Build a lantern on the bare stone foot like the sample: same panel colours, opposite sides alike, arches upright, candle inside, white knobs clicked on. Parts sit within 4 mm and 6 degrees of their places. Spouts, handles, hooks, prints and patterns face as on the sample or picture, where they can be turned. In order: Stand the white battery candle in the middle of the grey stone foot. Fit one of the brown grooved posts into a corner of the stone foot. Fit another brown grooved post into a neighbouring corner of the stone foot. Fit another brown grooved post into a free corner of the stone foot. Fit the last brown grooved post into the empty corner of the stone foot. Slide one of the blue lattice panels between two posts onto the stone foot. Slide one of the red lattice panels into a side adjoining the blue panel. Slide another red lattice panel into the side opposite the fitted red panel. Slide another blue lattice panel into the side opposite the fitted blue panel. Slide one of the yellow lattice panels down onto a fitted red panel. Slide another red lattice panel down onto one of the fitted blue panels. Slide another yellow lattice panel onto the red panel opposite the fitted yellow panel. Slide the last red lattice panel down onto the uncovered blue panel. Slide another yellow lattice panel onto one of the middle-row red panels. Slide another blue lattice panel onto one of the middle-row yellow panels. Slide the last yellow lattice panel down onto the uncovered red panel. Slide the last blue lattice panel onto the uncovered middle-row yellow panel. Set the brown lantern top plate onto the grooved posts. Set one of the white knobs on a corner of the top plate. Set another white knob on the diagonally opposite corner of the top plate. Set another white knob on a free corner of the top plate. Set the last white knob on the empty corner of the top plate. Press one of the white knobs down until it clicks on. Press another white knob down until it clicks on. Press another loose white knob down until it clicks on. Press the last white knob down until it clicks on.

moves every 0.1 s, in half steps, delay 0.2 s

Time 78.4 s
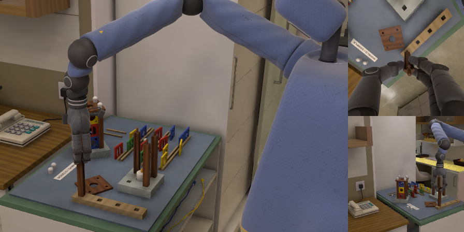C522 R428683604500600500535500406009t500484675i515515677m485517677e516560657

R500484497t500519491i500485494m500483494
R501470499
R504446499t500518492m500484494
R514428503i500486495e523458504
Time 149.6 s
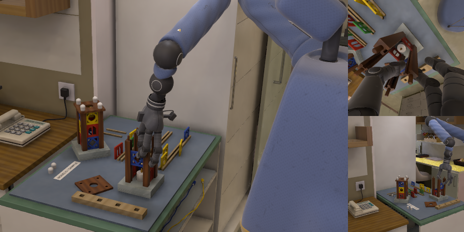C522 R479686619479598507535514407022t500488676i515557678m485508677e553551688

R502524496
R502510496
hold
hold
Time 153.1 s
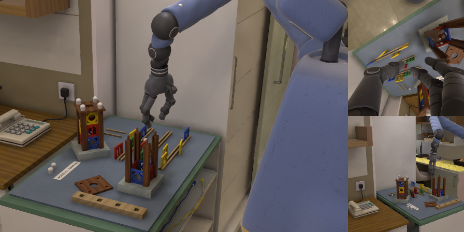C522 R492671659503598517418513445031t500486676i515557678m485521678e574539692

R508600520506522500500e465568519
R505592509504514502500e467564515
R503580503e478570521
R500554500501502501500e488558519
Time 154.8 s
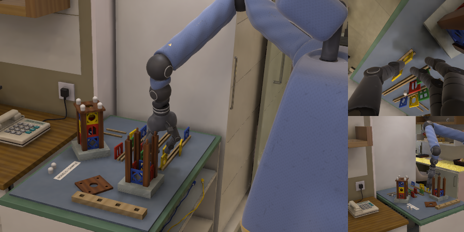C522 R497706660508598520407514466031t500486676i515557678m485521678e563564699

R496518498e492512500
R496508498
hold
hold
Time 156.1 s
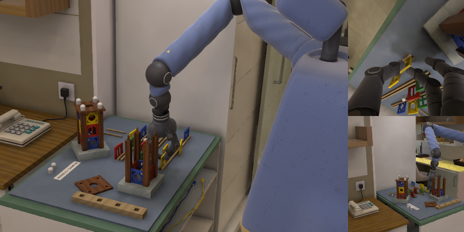C522 R497711659508598520407514466023t500487676i515557678m485510677e560567699

Rt500502500m500495498
Rt500503499
Rt500503498m500495498
Rt500503497
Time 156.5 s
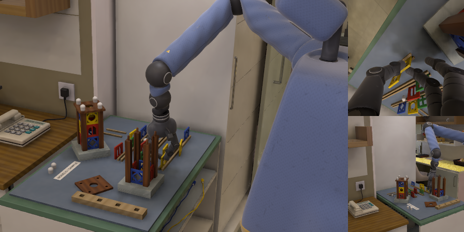C522 R497711659508598520407514466022t500488678i515557678m485508677e560567699

hold
R501496499
R501486499
R500470497
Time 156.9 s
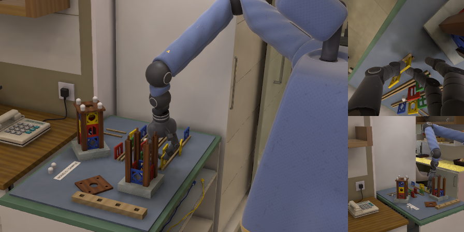C522 R497711659508598520407514466022t500488676i515557678m485508677e560567699

R499448496
R499426496
R497408494e527444491
R496398493e526438484
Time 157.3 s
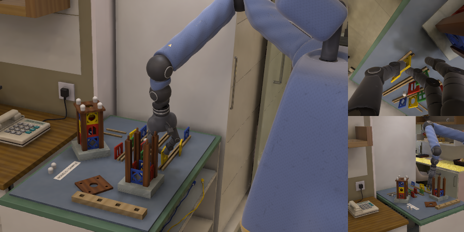C522 R497704659508598520407514466022t500488676i515557678m485508677e562564698

R492394488e525438482
R486394485e519440479
R478392480e508442473
R471396472e500446467
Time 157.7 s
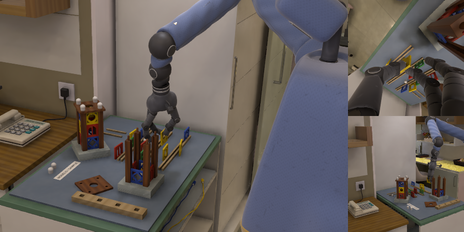C522 R496682658507598520407514466022t500488676i515557678m485508677e568550695

R462400462e484450460
R449408452e469446447
R435426440e450432421
R424444431e435444416
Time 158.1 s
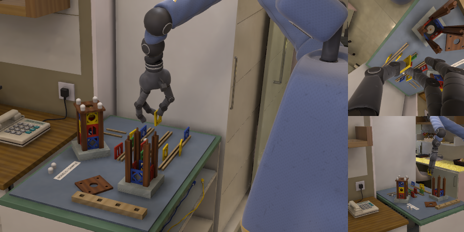C522 R488660652508598520407514466022t500488676i515557678m485508677e568537688

R416458425501500499500e425470425
R416470425e422490431
R431502438e433490431
R453532456e448496447
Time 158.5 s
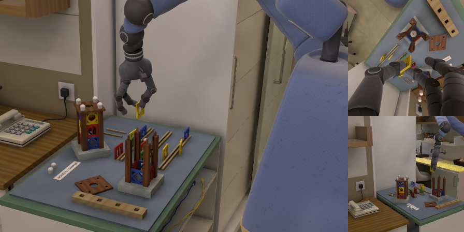C522 R472649637509597521407515467022t500488676i515557678m485508677e555525671

R478538477e465510478
R495530491499500501500e482518501
R500516500
hold
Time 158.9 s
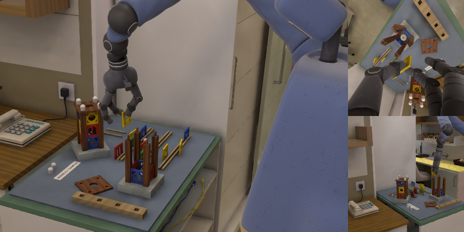C522 R463655630509597521407516467022t500488676i515557678m485508677e543524659

hold
R500498494
hold
hold
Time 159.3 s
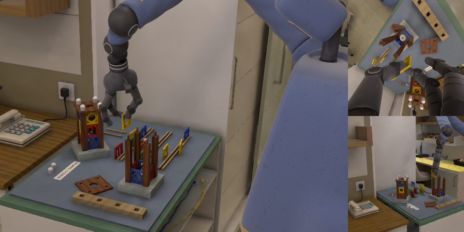C522 R463657630509598520407515467022t500488676i515557678m485508677e543525660

hold
hold
R509496495498500504500
R517494492494500508500
R529492490491500514500
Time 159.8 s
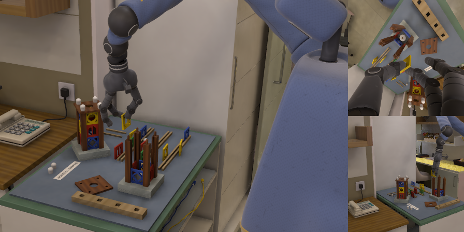C522 R463657630509598520407515467022t500488676i515557678m485508677e543526660

R533492488488498517500
R529504490491498511500
R519518491496500504500
R507526490
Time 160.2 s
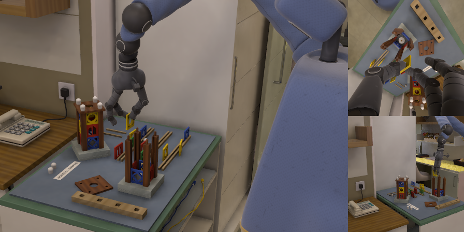C522 R467656628499599514406504466022t500488676i515557678m485508677e552526670

R502522493
R500516497e494508503
R501510499
R503504497503500500500
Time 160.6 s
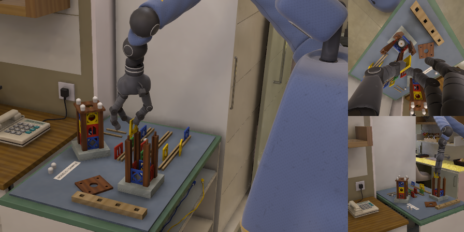C522 R470660627498599512406502465022t500488676i515557678m485508677e553530673

R500502494504500499500
R498506489513500496500
R495510486520500492500
R496506487
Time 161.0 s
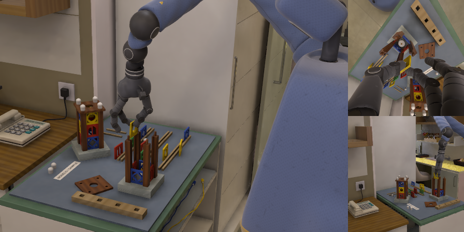C522 R470663627498599514406503465022t500488676i515557678m485508677e552529672

R499500493506500497500
hold
hold
R500502497503498506500
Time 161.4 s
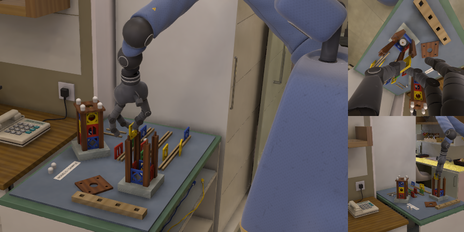C522 R469664626502597523406510466022t500488676i515557678m485508677e544528664

R500508494504498510500
R502514496504498507500
R502522496
R500536497499500499500
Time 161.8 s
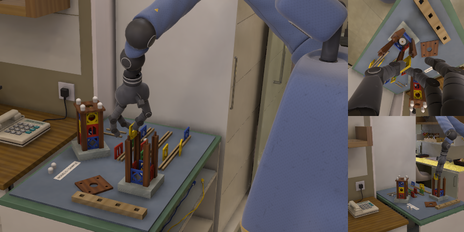C522 R469665626499597524406508465022t500488676i515557678m485508677e545528665

R500548497497502494500e474532505
R500558500497502494500e470538503
R500562497499500496500e469544508
R502560496e471546510
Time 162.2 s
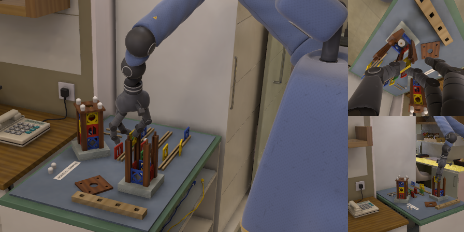C522 R470672626498597524406507465022t500488676i515557678m485508677e541533665

R500552497499500499500e477540508
R501540499
R501524499
R502510496501500501500
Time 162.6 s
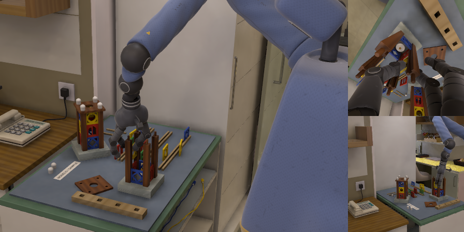C522 R470685626501597523407509465022t500488676i515557678m485508677e535541666

hold
hold
hold
Rt500496502m500512501
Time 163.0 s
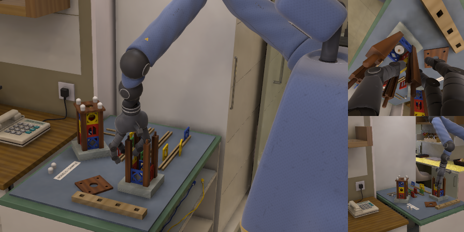C522 R470690626501597523407509466022t500488676i515557678m485508677e533544667

Rt500494502m500510499
Rt500493503m500509499
Rt500499500m500509501
Rt500502499m500505502
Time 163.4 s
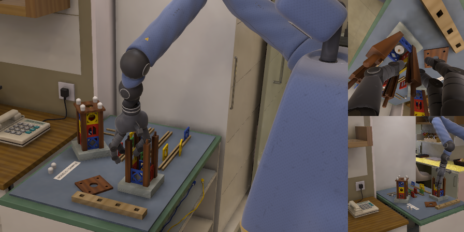C522 R470690626501597523407509466028t500485677i515557678m485515677e534544667

Rt500504499m500502502
hold
hold
hold
hold
